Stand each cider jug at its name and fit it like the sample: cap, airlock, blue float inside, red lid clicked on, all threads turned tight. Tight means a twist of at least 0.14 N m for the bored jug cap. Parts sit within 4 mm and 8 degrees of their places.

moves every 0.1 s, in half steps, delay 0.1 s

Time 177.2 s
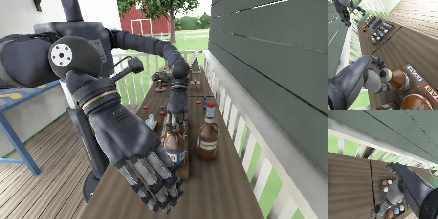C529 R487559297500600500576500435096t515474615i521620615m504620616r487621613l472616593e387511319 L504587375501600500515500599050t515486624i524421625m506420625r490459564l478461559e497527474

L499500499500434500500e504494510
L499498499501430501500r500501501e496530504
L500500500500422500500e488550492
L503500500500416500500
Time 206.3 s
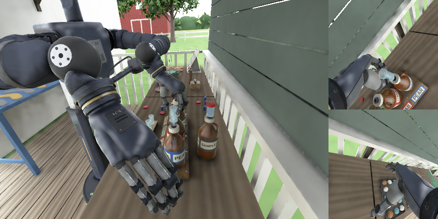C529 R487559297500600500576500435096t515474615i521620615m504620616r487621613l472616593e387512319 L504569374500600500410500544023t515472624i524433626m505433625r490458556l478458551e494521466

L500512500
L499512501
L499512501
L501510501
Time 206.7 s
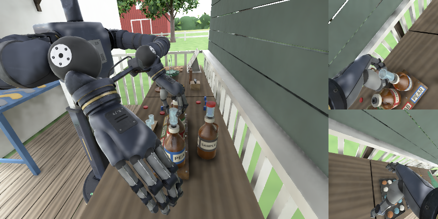C529 R487559297500600500576500435096t515474615i521620615m504620616r487621613l472616593e387512319 L503571374500600500410500545023t515472624i524433626m505433625r490458556l478458551e494522466

L501510501
L500510500
L500510500
L500510500
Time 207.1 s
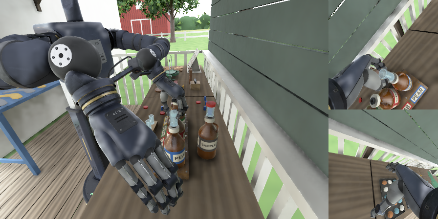C529 R487559297500600500576500435096t515474615i521620615m504620616r487621613l472616593e387512319 L504574374500600500410500544023t515472624i524433625m505433625r490458556l478458551e494524466

hold
L500498500
hold
hold
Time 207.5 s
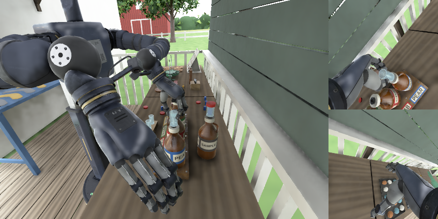C529 R487559297500600500576500435096t515474615i521620615m504620616r487621613l472616593e387512319 L504574374500600500410500544023t515472624i524433625m505433625r490458556l478458551e494524466

hold
hold
hold
Lt500487496i499508498m501506498
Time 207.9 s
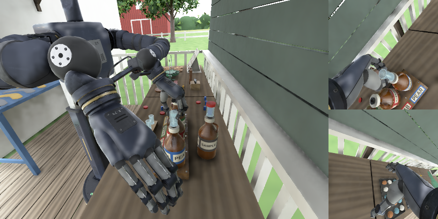C529 R487559297500600500576500435096t515474615i521620615m504620616r487621613l472616593e387512319 L504574374500600500410500544023t515472624i524433625m505433625r490458556l478458551e494524466

Lt500499500i500501500m500501500
Lt500501500i500498500m500499500
Lt500502500i500497500m499497500
Lt500503500i500496500m500496500
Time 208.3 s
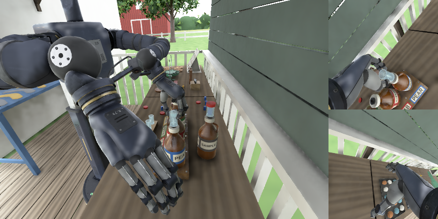C529 R487559297500600500576500435096t515474615i521620615m504620616r487621613l472616593e387512319 L504574374500600500410500544027t514474624i524432626m506432625r490458556l478458551e494524466

Lt500506500i500494500m500494500r500501502l500501501
Li500496500m501496500r500503503l501502504
Lt501503500r500501506l500501503
Lr500501504l501502505
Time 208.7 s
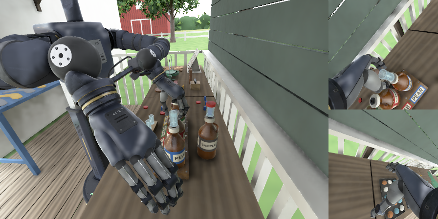C529 R487559297500600500576500435096t515474615i521620615m504620616r487621613l472616593e387512319 L504574374500600500410500544038t514480624i524426626m506426625r490460559l478459553e494524466

Lr500500503l500500503
L500490500t500501500m500499500r500500502l500500503
L500470500r500500502l500500502
L491452511r500500502
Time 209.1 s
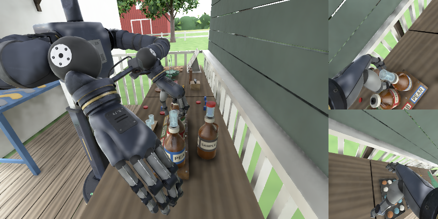C529 R487559297500600500576500435096t515474615i521620615m504620616r487621613l472616593e387512319 L504572374500600500410500544039t515480624i524426626m506426625r490460563l478460557e494524466

L479442530r500500502
L461460552t500501500i500499500m500499500r500500502l501500501
L442496575e523500552
L434528588l500501501e522512556
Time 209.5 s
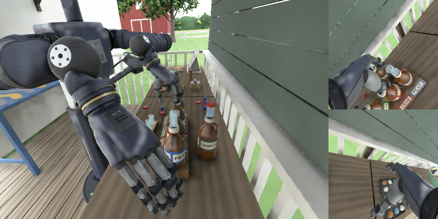C529 R487559297500600500576500435096t515474615i521620615m504620616r487621613l472616593e387512319 L497563382500600500410501544040t515481624i524426626m506425625r490460565l479460559e497519470

L434546588l500501501
L436558584
L437566579
L440572574
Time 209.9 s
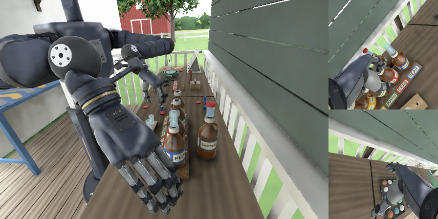C529 R487559297500600500576500435096t515474615i521620615m504620616r487621613l472616593e387512319 L483573401501600499410501544041t515481624i524425626m506425625r490460566l479461560e500525482

L443578571e497546532
L446584569e495546529
L452588563
L458592555
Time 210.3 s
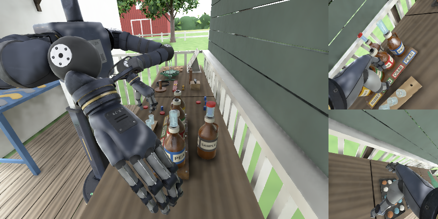C529 R487559297500600500576500435096t515474615i521620615m504620616r487621613l472616593e387511319 L471591417500600500410500545041t515481624i524425626m506425625r490460566l479461560e500535490

L466598545e482556522
L475590532e484544515
L487568518e486532508
L495542507
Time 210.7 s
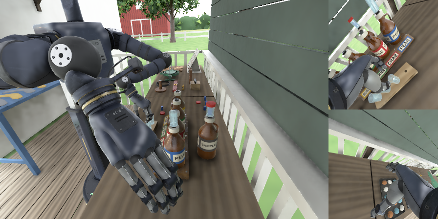C529 R487559297500600500576500435096t515474615i521620615m504620616r487621613l472616593e387512319 L464611425500600500410500544041t515481624i524425626m506425625r490460566l479461560e496547494

L499520501
hold
L500500500
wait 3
L500512500
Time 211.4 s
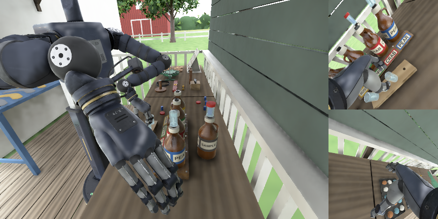C529 R487559297500600500576500435096t515474615i521620615m504620616r487621613l472616593e387512319 L464615426500600500410500544041t515481624i524425626m506425625r490460566l479461560e495550495

L500526500
L501534501
L501536501
L500530500e494508497
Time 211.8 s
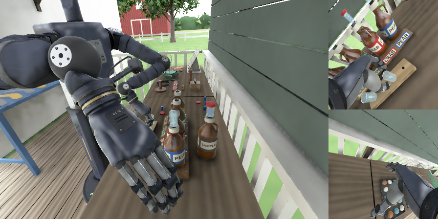C529 R487559297500600500576500435096t515474615i521620615m504620616r487621613l472616593e387512319 L464620426500600500410500545041t515481624i524425626m506425625r490460566l479461560e494552496

L500522500
L501510499
L500504500
hold
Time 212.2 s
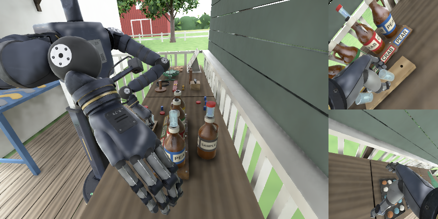C529 R487559297500600500576500435096t515474615i521620615m504620616r487621613l472616593e387511319 L464625426500600500410500544041t515481624i524425626m506425625r490460566l479461560e493554495

Lt500496500i499505500m500504500
Lt500488500i499513500m500512500
Lm500512500
Lt500497499i500502499m500502499
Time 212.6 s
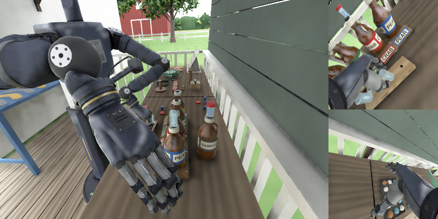C529 R487559297500600500576500435096t515474615i521620615m504620616r487621613l472616593e387512319 L464625426500600500410500545027t515475624i524433626m506432625r490460566l479461560e493554495

Lt501489497i499504498m500503498r500500498l500499498
Lt502478493i499509497m499507496r500500497l501500497
Lt503474492i498513497m499511496l501500497
Lt503477492i498513496r500500497l501499497
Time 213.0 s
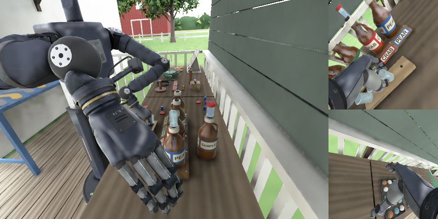C529 R487559297500600500576500435096t515474615i521620615m504620616r487621613l472616593e387512319 L464625426500600500410500545024t515472624i524433625m506432625r490460564l479461558e493554495

Lt503476492i498515496m500513496r500500497l501500497
Li498515495l500500498
Lt502476492r500500497l500500498
L500496500l500500498
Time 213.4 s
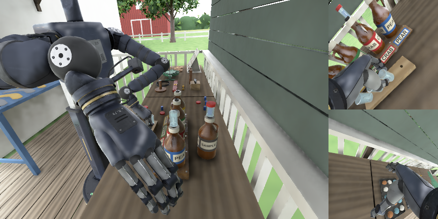C529 R487559297500600500576500435096t515474615i521620615m504620616r487621613l472616593e387512319 L464625426500600500410500544023t515472624i523434625m506433625r490460561l479461555e493554495

L500478500
L500458500i499514496r500499498l500499498
L504444499
L510434496e519464497
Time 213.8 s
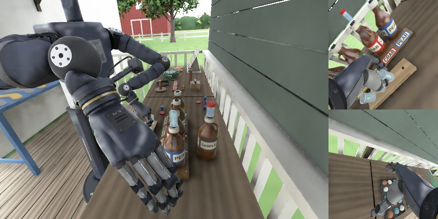C529 R487559297500600500576500435096t515474615i521620615m504620616r487621613l472616593e387511319 L464619426500600500410500545023t515472624i524434625m506433625r490460558l479460552e494552496

L527416486r499499499l500499499e526446495
L543400476e527438500
L555396471e525432504
L561398469r500498499e521432502
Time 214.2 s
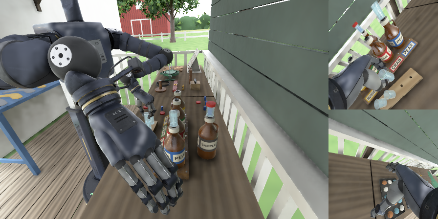C529 R487559297500600500576500435096t515474615i521620615m504620616r487621613l472616593e387512319 L471599422500600500410500544023t515472624i524434625m506433625r490459557l478459551e499542495

L567400466e518432502
L568402465e514434501
L571404462
L575410461
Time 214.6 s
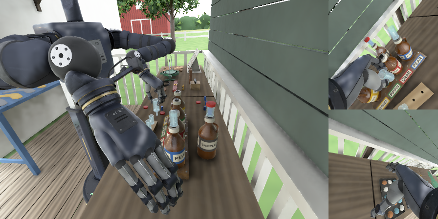C529 R487559297500600500576500435096t515474615i521620615m504620616r487621613l472616593e387512319 L486577414500600500410500544023t515472624i524434625m506433625r490457556l478459551e503527496

L580418459
L578434458
L561474469e500480492
L538510482
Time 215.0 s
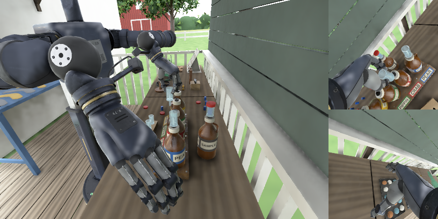C529 R487559297500600500576500435096t515474615i521620615m504620616r487621613l472616593e387512319 L503561405500600500410500544023t515472624i524434625m506433625r490457556l478459551e504517494

L517520492
hold
hold
hold
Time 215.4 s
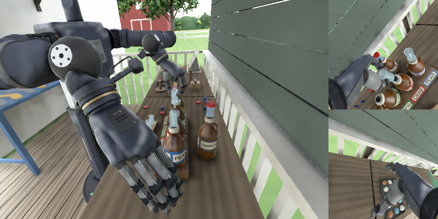C529 R487559297500600500576500435096t515474615i521620615m504620616r487621613l472616593e387511319 L506564403500600500410500545023t515472624i524434625m506433625r490457556l478459551e504517494

hold
L500502500
L500504500
L499506499500500497500
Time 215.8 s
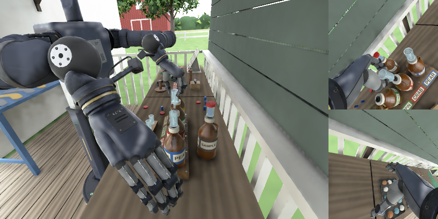C529 R487559297500600500576500435096t515474615i521620615m504620616r487621613l472616593e387511319 L506564403500600500410500544023t515472624i524434625m506433625r490457556l478459551e504517494

L497506500502500496500
L497508500502500496500t503475491
L499510499
L500510500
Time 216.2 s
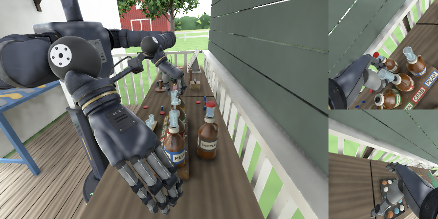C529 R487559297500600500576500435096t515474615i521620615m504620616r487621613l472616593e387511319 L506566403503600501410502545023t515472624i524434625m506433625r490457556l478459551e504518493

L501510501
L501510501
L500510500
L500510500
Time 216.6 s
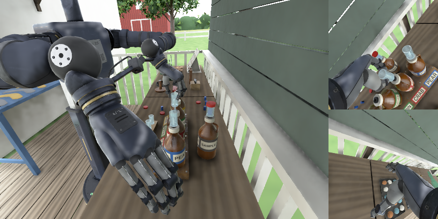C529 R487559297500600500576500435096t515474615i521620615m504620616r487621613l472616593e387511319 L506568403503600501410502544023t515472624i524434625m506433625r490457556l478459551e503519493

L499510501
L499510501
L500510500
L500510500
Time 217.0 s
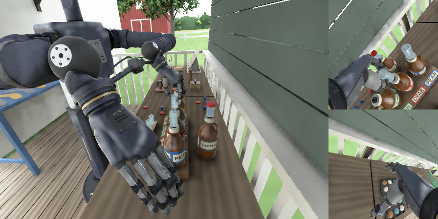C529 R487559297500600500576500435096t515474615i521620615m504620616r487621613l472616593e387511319 L506570403502600501410502545023t515472624i524434625m506433625r490457556l478459551e503520493

L500510500
L500512500
L499512501t504475491i497515495m500512495
L499510501
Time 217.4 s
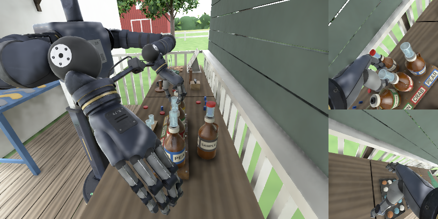C529 R487559297500600500576500435096t515474615i521620615m504620616r487621613l472616593e387511319 L506573403503600501410502544023t515472624i524434625m506433625r490457556l478459551e503522493

L500508500
L500508500
L500500500
hold
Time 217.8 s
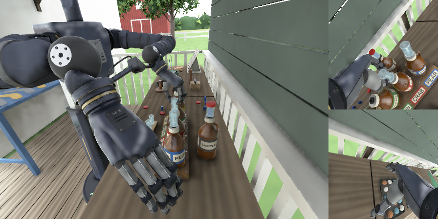C529 R487559297500600500576500435096t515474615i521620615m504620616r487621613l472616593e387511319 L506574403503600501410502544023t516472624i524434625m506434625r490457556l478459551e503523493

hold
L500500500
hold
hold
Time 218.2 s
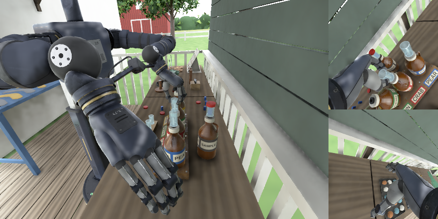C529 R487559297500600500576500435096t515474615i521620615m504620616r487621613l472616593e387511319 L506574403503600501410502544023t516472624i524434625m506434625r490457556l478459551e503523493

Lt502479494i498512497m500509497
Lt500492498i499504499m500503499
Lt500501500i500499500m500499500
Lt500502500i500498500m500498500
Lt500503500i500497500m500497500
Lt500503500i500496500m500496500
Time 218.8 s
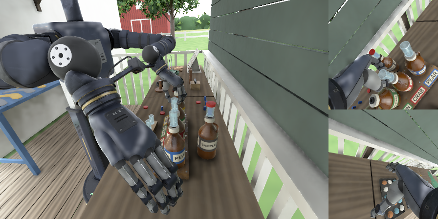C529 R487559297500600500576500435096t515474615i521620615m504620616r487621613l472616593e387511319 L506574403503600501410502544027t516475624i524432626m506432625r490457556l478459551e503523493

Lt500506500i500495500m500494500r500501502l501502502
Lt500504500m500497500r500502506l501502505
Lr500501504l501502505
Lr500501503l500501503
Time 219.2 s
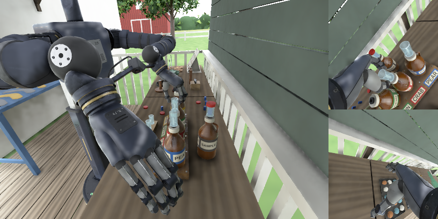C529 R487559297500600500576500435096t515474615i521620615m504620616r487621613l472616593e387511319 L506574403503600501410502544038t515480624i524427626m507426625r490458558l479460553e503523493

L500496500t500501500i500499500m500499500r500502503l500500502
L500480500r500502504l500500502
L499460501500502500500
L490440509500512500500r500500502l500500502
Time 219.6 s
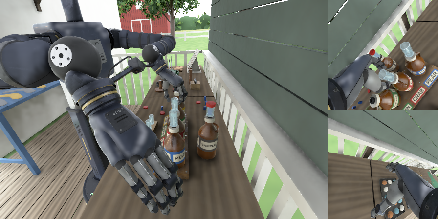C529 R487559297500600500576500435096t515474615i521620615m504620616r487621613l472616593e387511319 L506572403503600501410502545039t515480624i524426626m507426625r490461563l479461557e503522493

L481428520500524500500t500501500i500499500m500499500r500499501
L469452531501542501500r500499501l500500502
L460490542501556501500e504494575
L456518546499562501500e499506585
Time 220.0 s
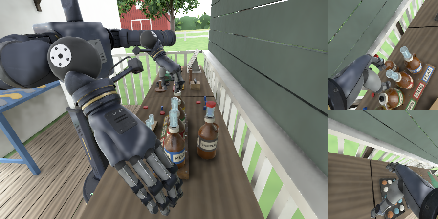C529 R487559297500600500576500435096t515474615i521620615m504620616r487621613l472616593e387511319 L502560407503600501420502561041t515481624i524425626m507425625r490460565l478461559e504516500

L453534546500564503500
L453546546501564501500
L454552545501564501500
L454558545500564503500
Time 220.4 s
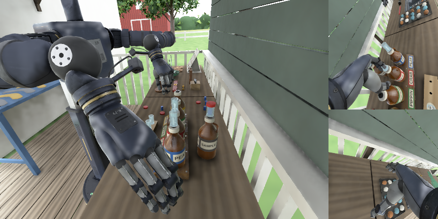C529 R487559297500600500576500435096t515474615i521620615m504620616r487621613l472616593e387511319 L492566417502600500458501591041t515481624i524425626m507425625r490460566l478461560e503519517

L454566545500564503500
L454570545500564500500
L454576545500564500500e489514529
L454584545501564501500e491520519
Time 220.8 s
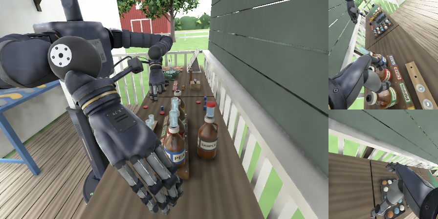C529 R487559297500600500576500435096t515474615i521620615m504620616r487621613l472616593e387511319 L481580427501600499506501600041t515481624i524425626m507425625r490460566l478461560e500525529

L456588543501564501500e491530508
L457596542500560500500e492538500
L462600538500552500500
L473584527500536500500
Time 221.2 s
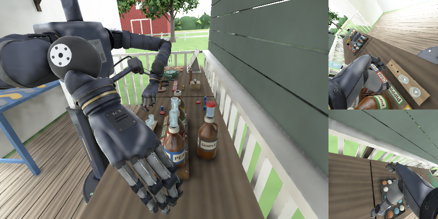C529 R487559297500600500576500435096t515474615i521620615m504620616r487621613l472616593e387511319 L471600437500600500551500586041t515481624i524425626m507425625r490460566l478461560e498531532

L485562514500520500500
L496534504500510500500
L500512500
L500502500
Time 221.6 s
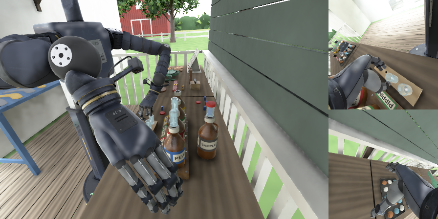C529 R487559297500600500576500435096t515474615i521620615m504620616r487621613l472616593e387511319 L467614441499600500566500575041t515481624i524425626m507425625r490460566l478461560e497538530

hold
hold
hold
L500512500
L501526501
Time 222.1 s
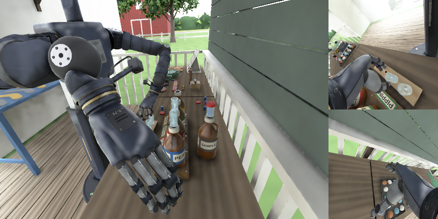C529 R487559297500600500576500435096t515474615i521620615m504620616r487621613l472616593e387511319 L467615441500600500566500575041t515481624i524425626m507425625r490460566l478461560e497538530

L501534501
L500536500
L500532500
L501524501500500497500
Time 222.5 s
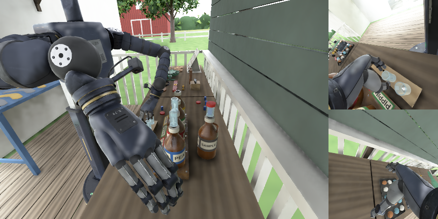C529 R487559297500600500576500435096t515474615i521620615m504620616r487621613l472616593e387511319 L468621441499600500566500575041t515481624i524425626m507425625r490460566l478461560e495542529

L500512500
hold
hold
Lt500496500i500505500m500504500
Lt500488500i500513500m500512500
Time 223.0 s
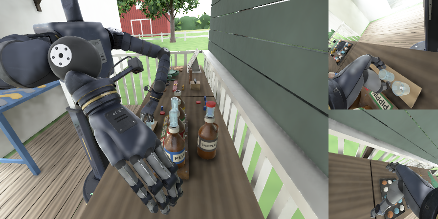C529 R487559297500600500576500435096t515474615i521620615m504620616r487621613l472616593e387511319 L468625441501600500566500575041t515481624i524425626m507425625r490460566l478461560e495544528

Lm500512500
Lt500497499i500502499m500502499
Lt501489497i499504498m499503498r500500498l501500498
Lt502478493i498508497m499507496r500500497
